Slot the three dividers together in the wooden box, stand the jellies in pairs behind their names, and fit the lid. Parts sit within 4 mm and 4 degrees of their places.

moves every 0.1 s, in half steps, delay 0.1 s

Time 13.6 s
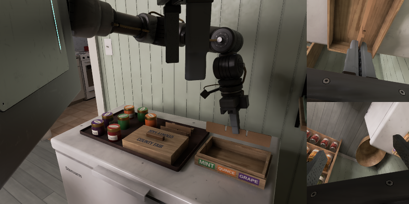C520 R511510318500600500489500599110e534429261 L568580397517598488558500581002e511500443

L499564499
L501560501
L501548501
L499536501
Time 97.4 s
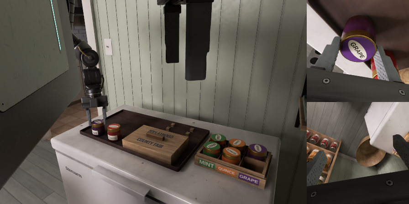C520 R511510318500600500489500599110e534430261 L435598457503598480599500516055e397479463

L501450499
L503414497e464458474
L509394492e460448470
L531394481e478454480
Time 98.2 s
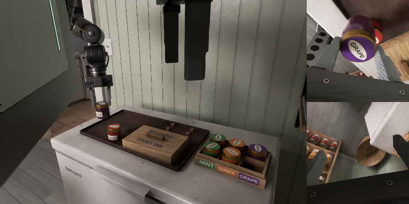C520 R511510318500600500489500599110e534430261 L446573450503598480599500516055e393469460

L611498440
L613498438
L610498438
L613498438
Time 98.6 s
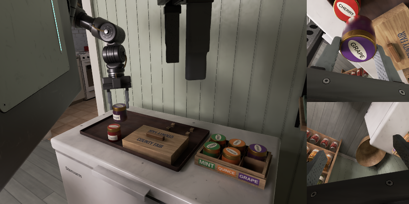C520 R511510318500600500489500599110e534430261 L467573439503598480599500516055e411475469

L610500441
L610500441
L611500440
L611498440
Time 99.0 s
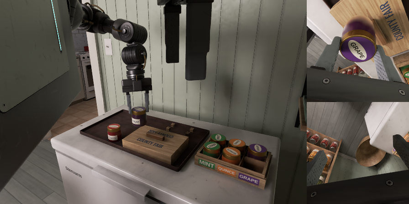C520 R511510318500600500489500599110e534430261 L488573428503598480599500516055e435484474

L610498441e639532486
L611498440e636524477
L611498440e634516469
L610498438
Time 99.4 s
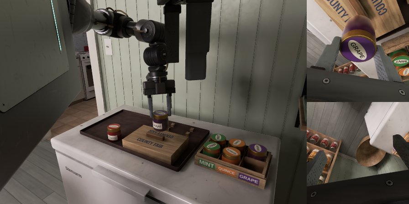C520 R511510318500600500489500599110e534430261 L509573417503598480599500516055e461491472

L610498438e622506454
L609498440e617498448
L611498440e616484441
L611496440e610484436
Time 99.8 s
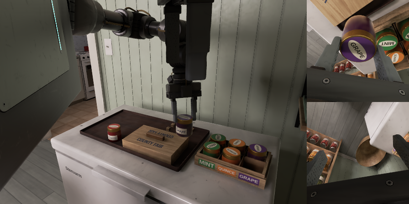C520 R511510318500600500489500599110e534430261 L529573406503598479599500516055e484493464

L611496440e599490433
L610498441e592498428
L610500441e591498421
L610502441
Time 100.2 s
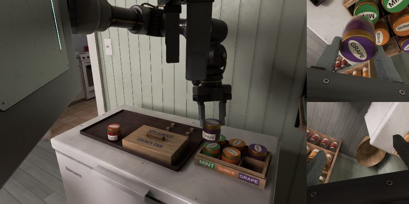C520 R511510318500600500489500599110e534429261 L550573395503598479599500516055e503491452

L610504441
L603514443
L590524449
L561532466
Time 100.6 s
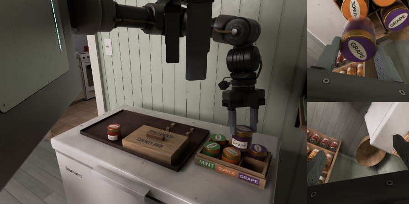C520 R511510318500600500489500599110e534430261 L570575384503598479599500516055e519491435

L536532482
L513522496
hold
hold
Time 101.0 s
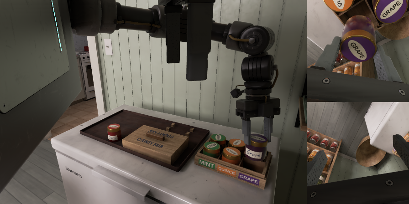C520 R511510318500600500489500599110e534430261 L577580380503598480599500516055e525494425

hold
hold
hold
hold
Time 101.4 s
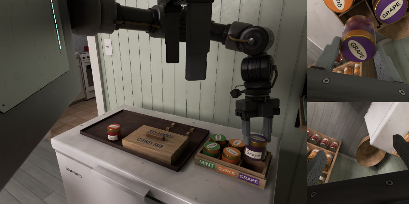C520 R511510318500600500489500599110e534430261 L577580380504598480599500516055e525495425

L497498500
hold
hold
hold
L499520499
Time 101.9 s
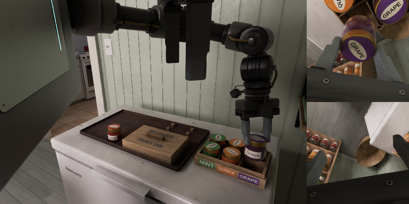C520 R511510318500600500489500599110e534430261 L577580380503598479599500516055e525495425

L499540499
L497554497
L501550499
L500552500
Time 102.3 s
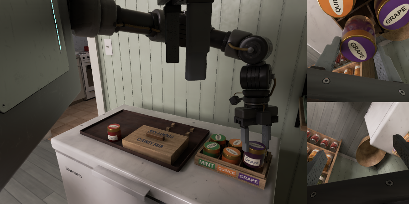C520 R511510318500600500489500599110e534430261 L576587380503598479599500516055e525498424

L500552500
L499544499
L500530500
L500516500
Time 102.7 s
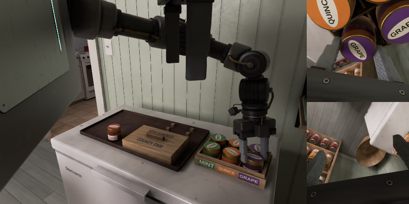C520 R511510318500600500489500599110e534430261 L576596380503598479599500516055e525504421

hold
hold
hold
L499502499500500500512
hold
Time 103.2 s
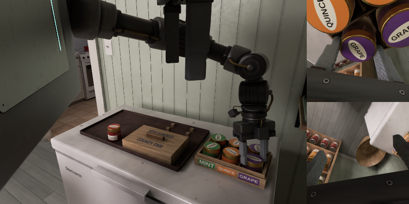C520 R511510318500600500489500599110e534430261 L576597380503598480599500516055e525505421

hold
L500500500
L500494500
L500472500
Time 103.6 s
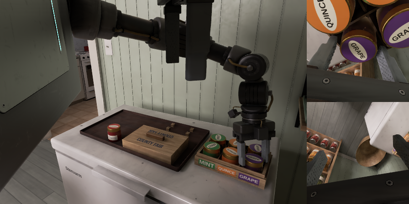C520 R511510318500600500489500599110e534430261 L576598380503598480599500516067e525506421

L499446501500498500473e500462517
L486418511500490500500
L464408521500482500500
L436426537500476500500
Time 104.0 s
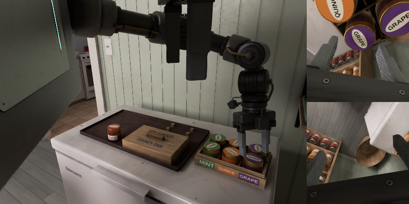C520 R511510318500600500489500599110e534429261 L575587381504598480598500519057e524500424

L416458551500472500500
L400484560499470501500
L397496563499470501500
L396500562499472501500e415496585
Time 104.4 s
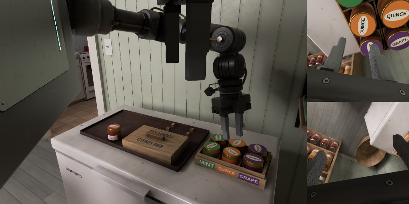C520 R511510318500600500489500599110e534430261 L560579390508598481593499537040e513496441

L396500562501472501500e409498579
L394500560501472501500e407492573
L393500562499470501500
L394500563499470501500
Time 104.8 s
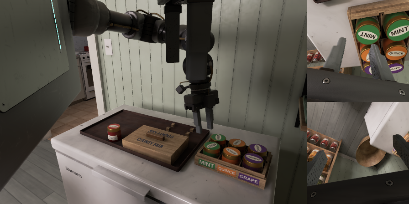C520 R511510318500600500489500599110e534430261 L540579402512598483585499553040e496496456

L394500563499470501500
L396500562500472500500
L396500562500472500500
L396500562500470500500
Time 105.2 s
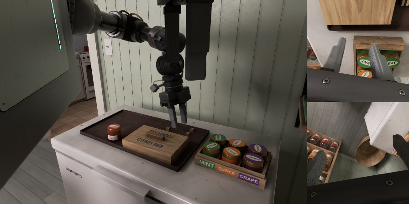C520 R511510318500600500489500599110e534430261 L521579414515598485573500568040e476495468

L397498560501470501500
L400498558500472503500
L410498553499476501500
L431496541500484500500
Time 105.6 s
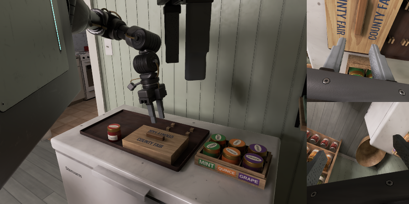C520 R511510318500600500489500599110e534430261 L502579425517598488559500581040e453491474

L453494526
L477494514
hold
hold
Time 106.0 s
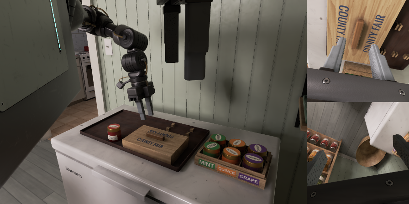C520 R511510318500600500489500599110e534430261 L494578430518598489555499584040e439487474

hold
hold
L514514489500500500496
L529530481
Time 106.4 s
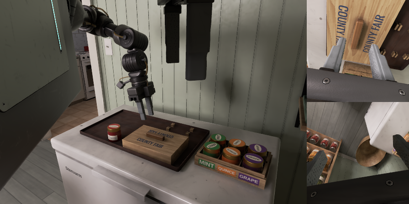C520 R511510318500600500489500599110e534430261 L494578430518598489555500584040e439487474

L537554475
L536568479
L523572486
L510564493
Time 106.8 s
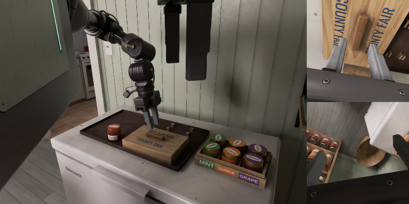C520 R511510318500600500489500599110e534430261 L500589426517598489555500584036e449492474

L499550499
L497538500
L499520499
hold
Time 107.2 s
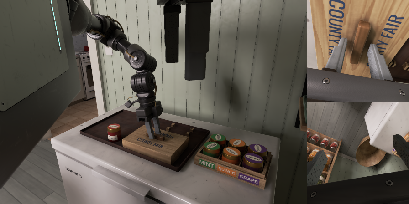C520 R511510318500600500489500599110e534430261 L500598425517598489555500584036e453497473

L501500499
L500500500500500500464
hold
hold
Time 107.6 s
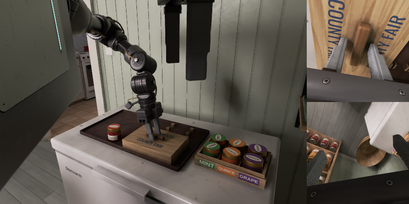C520 R511510318500600500489500599110e534430261 L501598425517598489555500584035e453497473

hold
hold
hold
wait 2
L500474500
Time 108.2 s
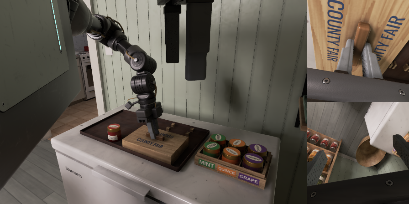C520 R511510318500600500489500599110e534430261 L501598425517598489555500584015e453497473

L501444499
L506408497
L514392492
L543400481500502500500e533472499
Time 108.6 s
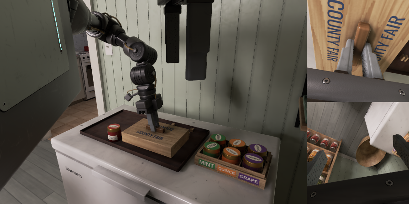C520 R511510318500600500489500599110e534430261 L501587425518598489555500584015e451494473

L577422467e579486490
L605458457e618498478
L620482451499502501500
L623496449
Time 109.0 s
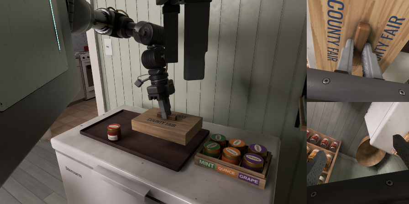C520 R511510318500600500489500599110e534430261 L515574419517598489556500583015e462491472

L623498449500502500500
L618498450501502499500
L620498448
L620500448501502499500
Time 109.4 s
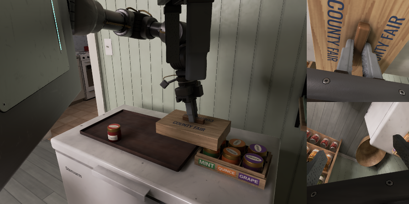C520 R511510318500600500489500599110e534430261 L538574410517598488557500582015e485493464

L620504448501502499500
L617510451500504497500e588506429
L604518455e578506431
L576524469
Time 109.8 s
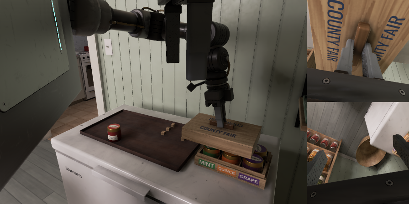C520 R511510318500600500489500599110e534429261 L560576400516598488558500581015e504495451

L546526481
L519518493
L506508500500500500500
hold
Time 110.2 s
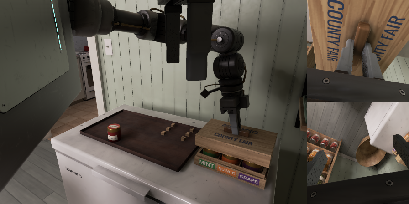C520 R511510318500600500489500599110e534430261 L568580397517598488559500581015e511497443

hold
hold
L499520499
L497542500
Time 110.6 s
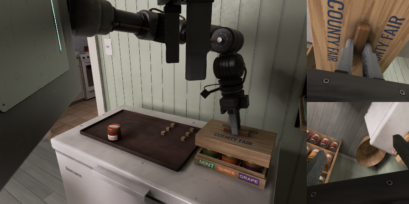C520 R511510318500600500489500599110e534430261 L568580397517598488559500581015e511497443

L496550501
L499540501
L500530500
L500526500
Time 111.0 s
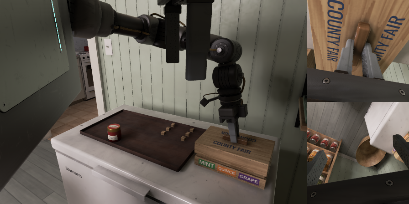C520 R511510318500600500489500599110e534430261 L568588397517598488559500581015e511501442

hold
L499506499
hold
hold
L499504501500500500521
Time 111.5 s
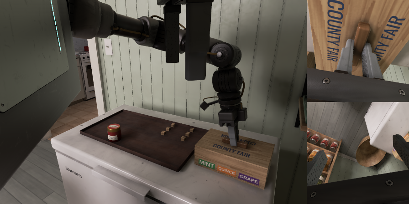C520 R511510318500600500489500599110e534430261 L568591397517598488559500581015e511503441

hold
hold
L500502500
hold
hold
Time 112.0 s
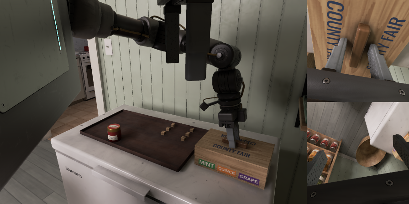C520 R511510318500600500489500599110e534430261 L568591397517598488559500581036e511504441

L500484500
L500456500
L500426500
L499406499
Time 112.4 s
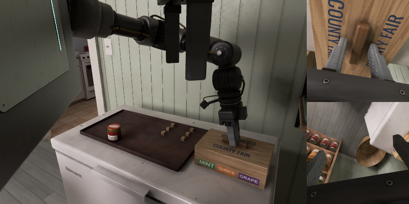C520 R511510318500600500489500599110e534430261 L568588397517598488559500581036e511502442

L499410499e500444511
L500426500
L500456500
hold
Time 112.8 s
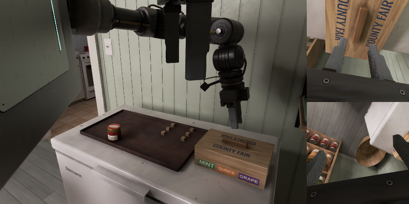C520 R511510318500600500489500599110e534430261 L568572397517598488559500581036e511492444

hold
hold
hold
hold
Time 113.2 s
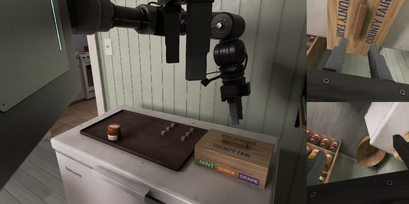C520 R511510318500600500489500599110e534430261 L568570397517598488559500581036e511491444

hold
hold
hold
hold
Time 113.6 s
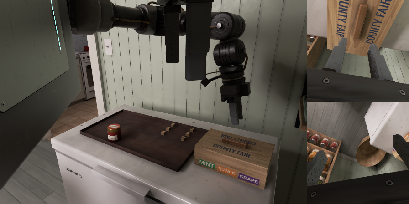C520 R511510318500600500489500599110e534430261 L568570397517598488559500581036e511491444

hold
hold
hold
hold
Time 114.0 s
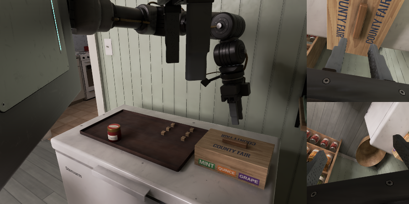C520 R511510318500600500489500599110e534430261 L568570397517598488559500581036e511491444

done
